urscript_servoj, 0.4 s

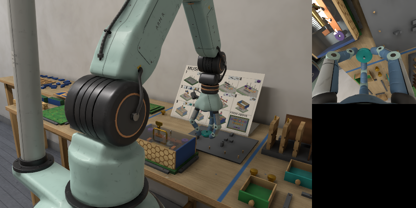R joints -2 28 113 -1 35 56, 455 14 108, 1 0 -100, 59 -81 1, 36, tips 0 -25 147, 23 13 147, -23 13 146. Torso joints 322. Base. Camera -289 -337 466, 75 59 -30, 62 -78 1
servoj([-0.0335, 0.4803, 1.9774, -0.0110, 0.6076, 0.9849])
rq_move(190)
set_thumb([0.000, -0.025, 0.147])
set_index([0.023, 0.013, 0.147])
set_middle([-0.023, 0.013, 0.146])
set_torso([0.322])
set_base([0.000, 0.000, 0.0000])

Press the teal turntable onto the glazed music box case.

servoj([-0.2445, 0.4102, 2.0296, -0.0257, 0.6308, 1.2066])
rq_move(217)
set_thumb([0.000, -0.018, 0.144])
set_index([0.015, 0.007, 0.144])
set_middle([-0.014, 0.008, 0.143])
set_base([0.000, 0.000, -0.0002])
